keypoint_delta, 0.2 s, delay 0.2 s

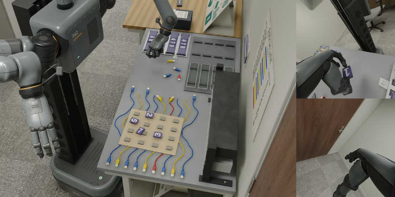R -299 814 614, -1 100 0, 31 0 -95, 96, tips 17 -13 122, 29 106 123, 6 107 125, -18 107 121. L 29 1229 1478, 2 100 -1, 67 0 74, 18, tips 17 -22 108, 26 -70 110, 6 -45 64, -14 -42 57. Base. Camera 1296, -1 73 68, 100 1 0

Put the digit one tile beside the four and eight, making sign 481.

R500500500 L481506616493501478500501523t501494498i500507497m500500500r500500500
